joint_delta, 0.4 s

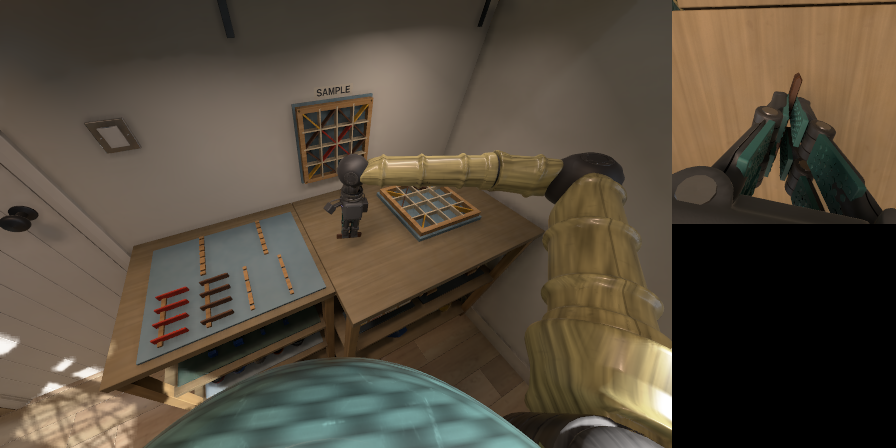R joints 96 44 81 117 93 83 -18, 643 -110 906, -2 1 -100, 100 1 -2, 5. Torso joints 604. Base. Camera 131 -9 1456, 71 -8 -70, -11 -99 0

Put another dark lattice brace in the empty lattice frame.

R501559495440501509434495 B500500500
